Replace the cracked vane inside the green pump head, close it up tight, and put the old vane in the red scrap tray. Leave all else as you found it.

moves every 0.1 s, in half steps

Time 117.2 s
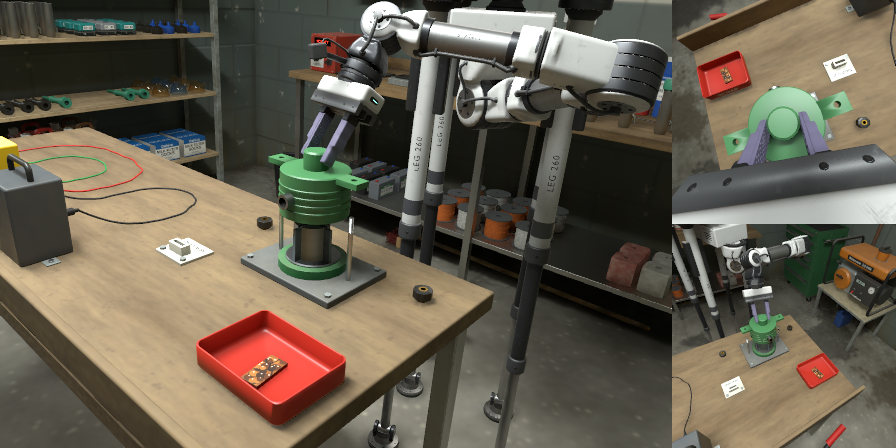C524 R495567458458584466436499577041e605527450

R501508503
R502502501
hold
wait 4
R499496502
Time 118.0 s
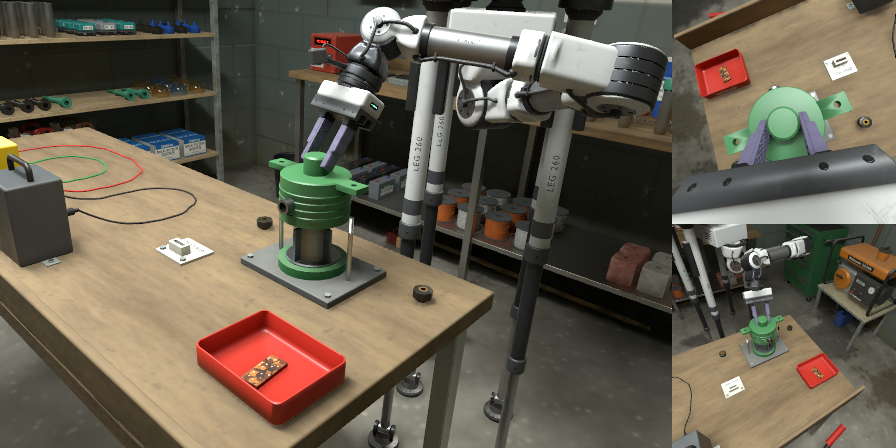C524 R495569458458584466436499577041e605528450

R499498502
R502500501
R502504501500502500500
R502506501
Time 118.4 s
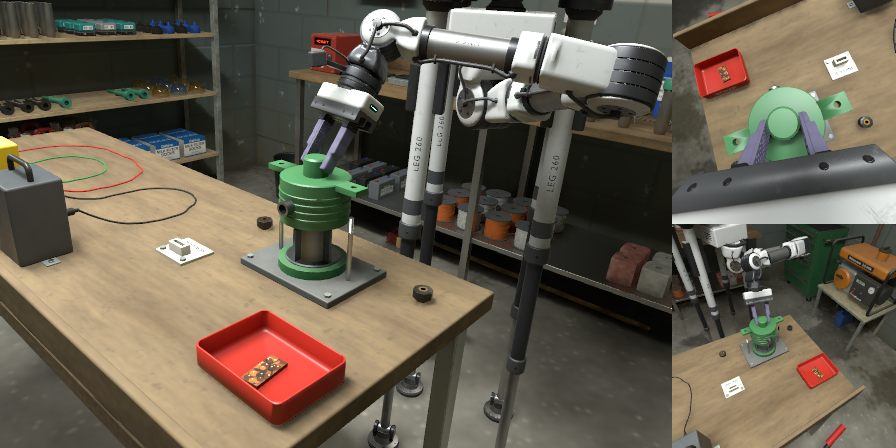C524 R495570458458584466437500577041e605528450

R500506500
R502506501
R501506503
R501506503
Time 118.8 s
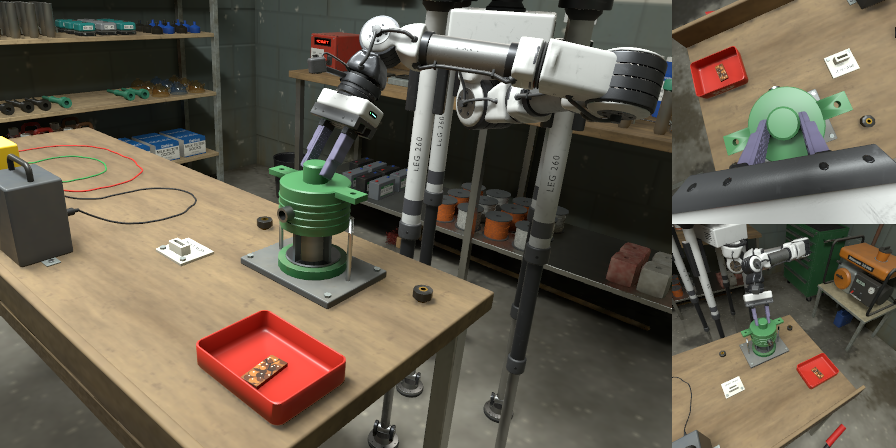C524 R495572458458584466437500578041e605530449

R501506503
R502506501
R502506501
R500506500
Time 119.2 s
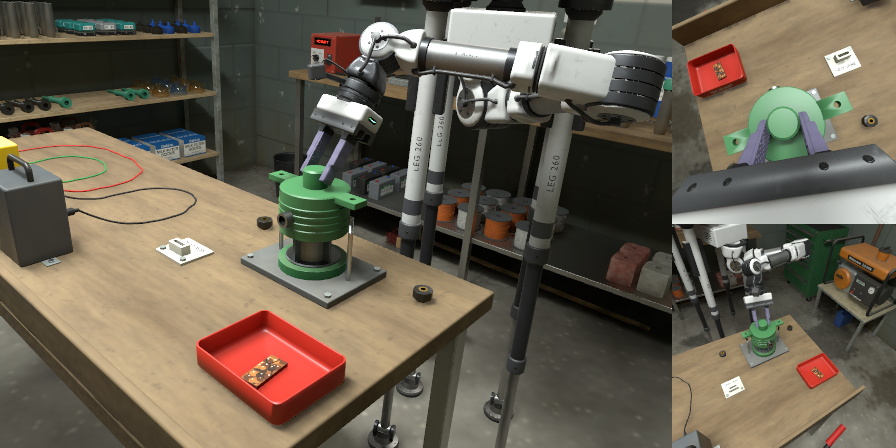C524 R495575458458584466437499578041e605531449

R500506500
R502506501
R502506501
R502506501
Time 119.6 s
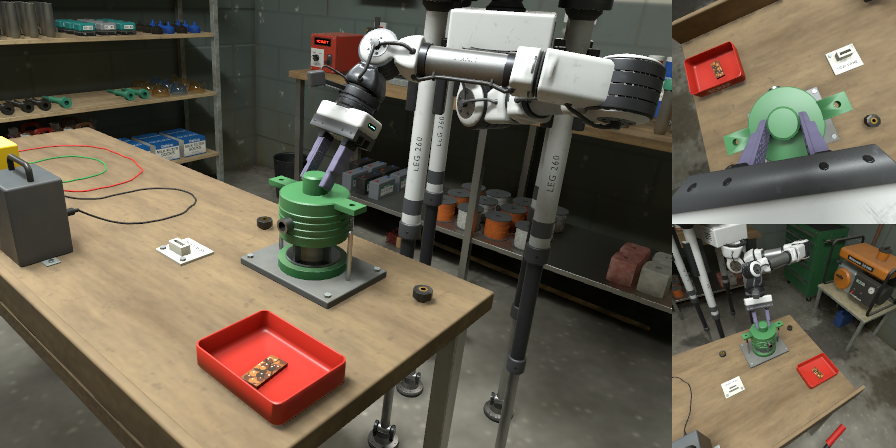C524 R495577458458584466437500578041e605532449

R501506503
R501508503
R501508503
R502506501
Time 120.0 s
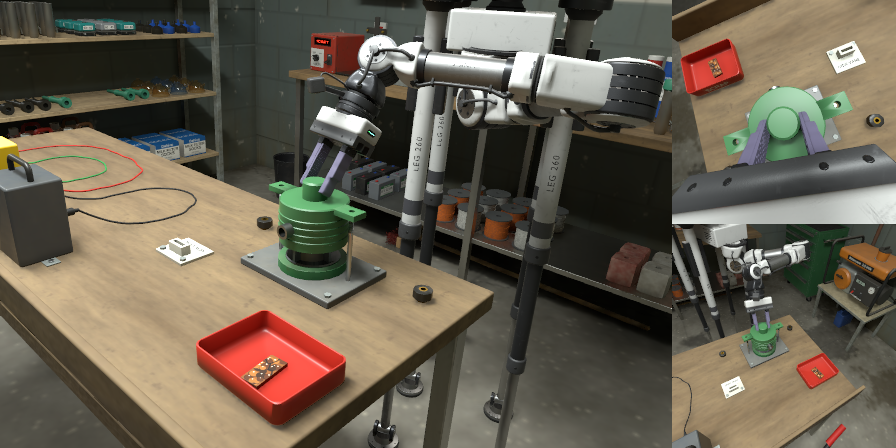C524 R495580458458584466437500578041e605533448

R500504500
R500506500
R501508503
R501508503
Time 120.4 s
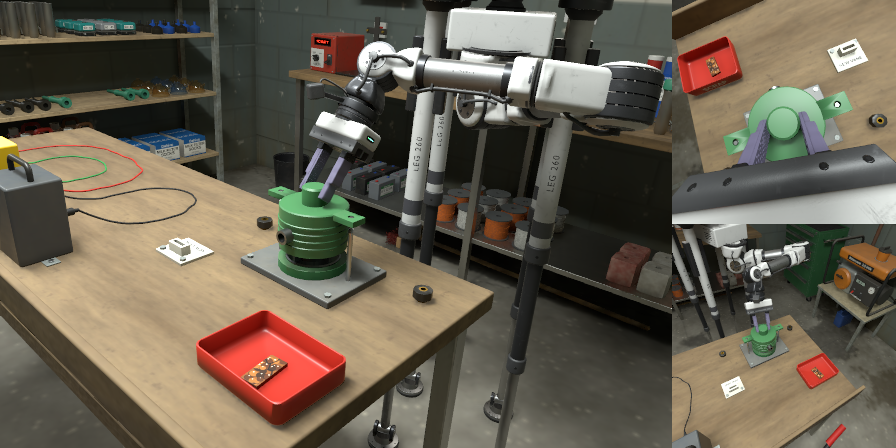C524 R495582458458584466437500578041e605534448

R502506501
R502504501
R502506501
R502506501
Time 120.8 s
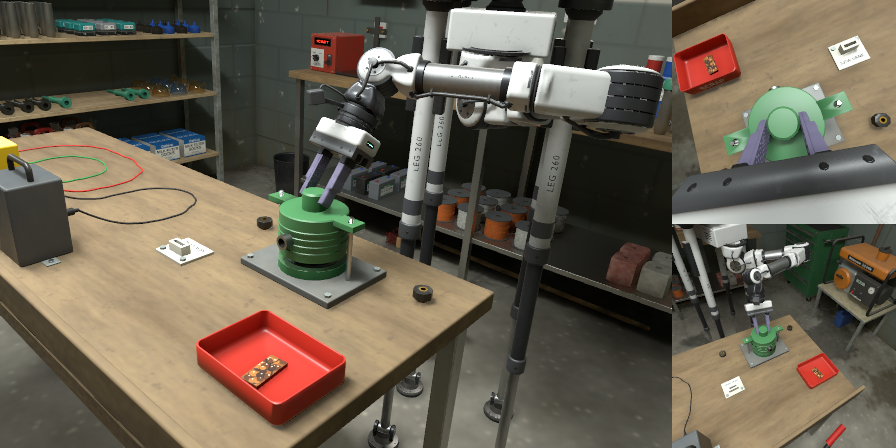C524 R495584458458584466437500578041e605535448

R502506501
R502504501
R499502502
R499502502
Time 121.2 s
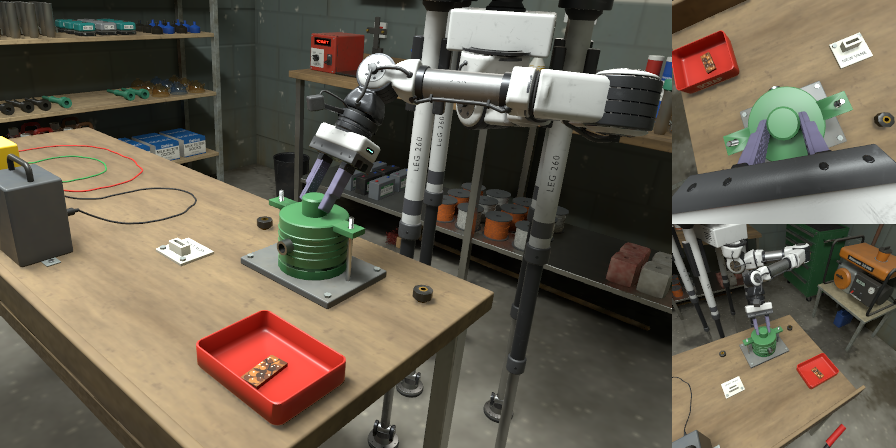C524 R495587458458584466437500578041e604536448

R502502501
R502502501
hold
hold
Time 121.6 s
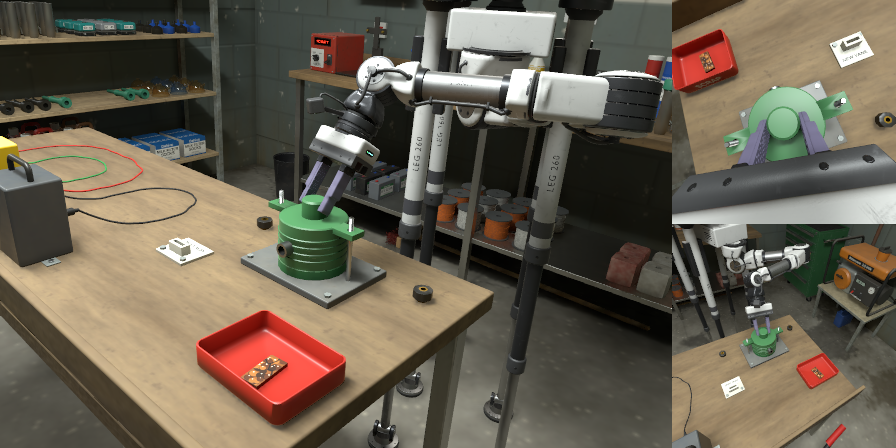C524 R495587458458584467437499578041e604537447

hold
R502496501
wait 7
R500500500500500500519
hold
hold
hold
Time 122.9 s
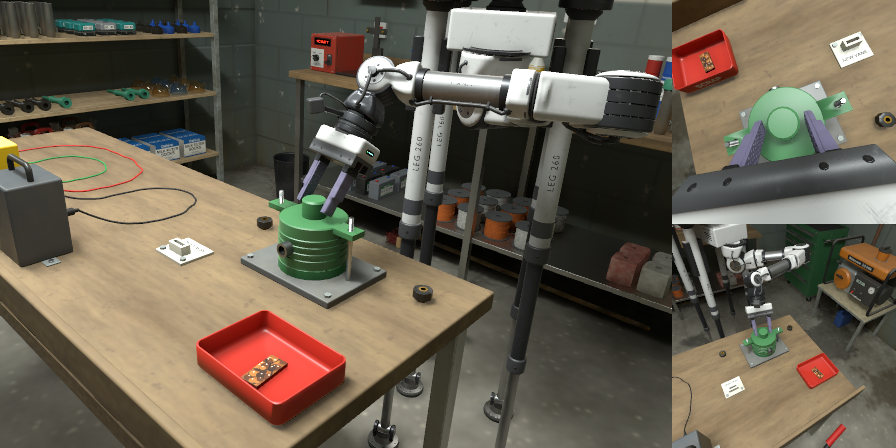C524 R495587458458584466437499578060e604537447

hold
hold
R502498501
R502494501
R501486503
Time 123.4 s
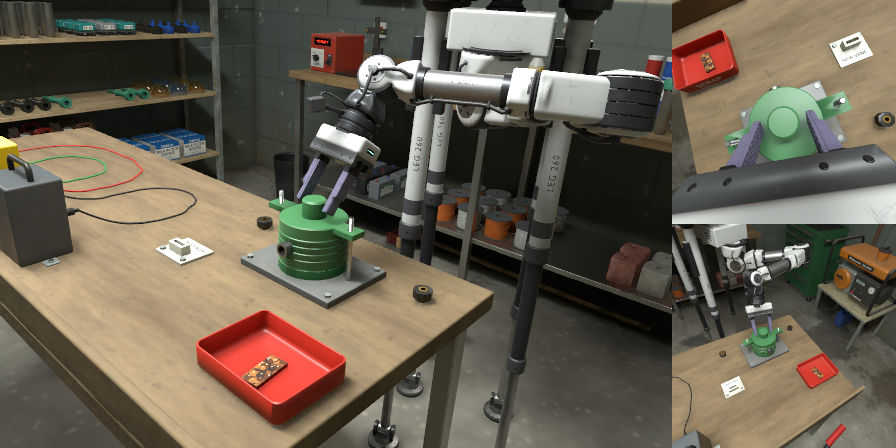C524 R495587458458584467437499578060e605536448

R503470503
R509454500503496499500
R523448493508492497500
R539452486513486495497
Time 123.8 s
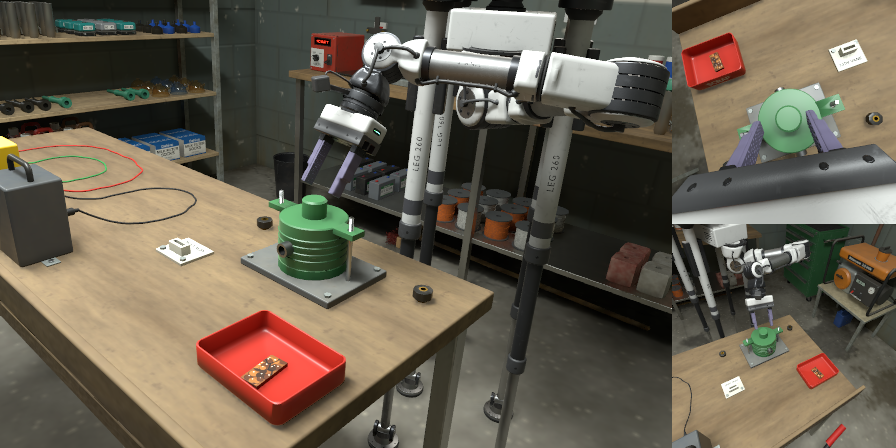C524 R498578458460586468434497575060e607533449

R560464474520478494500
R575478463526472492500
R587494455527468488500
R591506452528466486497
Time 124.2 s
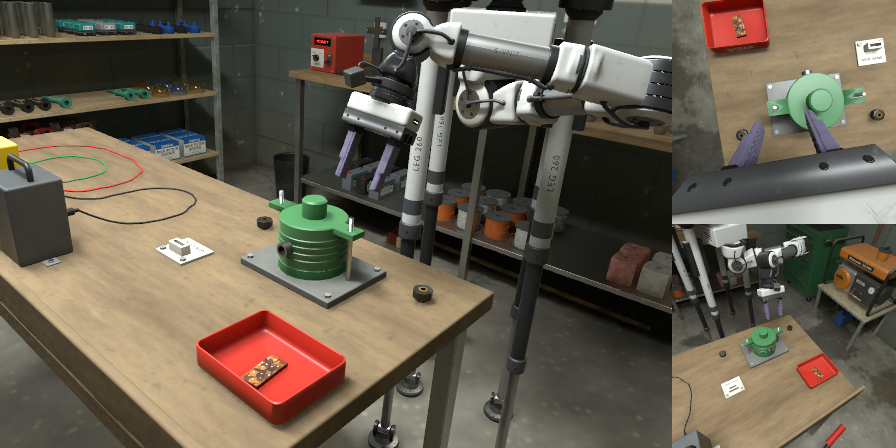C524 R514574450471593477420490559054e618532453

R587524455526464485500
R579542460524464484500
R569562467523464482500
R559576471523464482497
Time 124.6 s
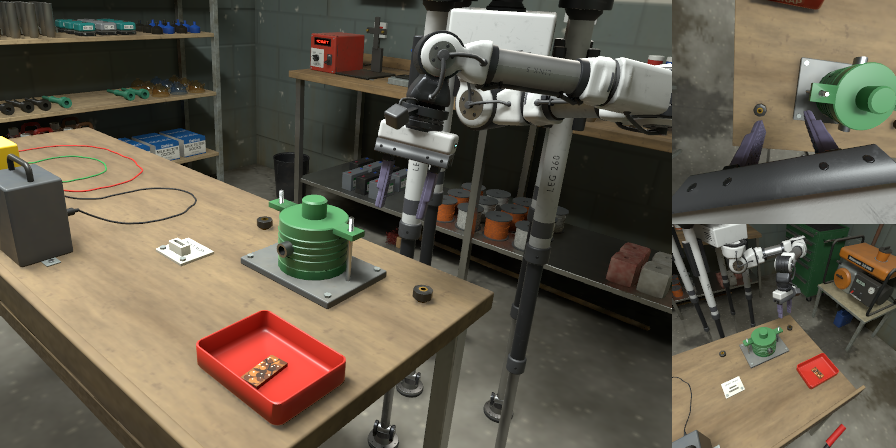C524 R530584443486598489407491534051e627535457

R553584473521464483500
R547584477516468483500
R538574482513474486500e503526497
R527560488509480489500e500524496
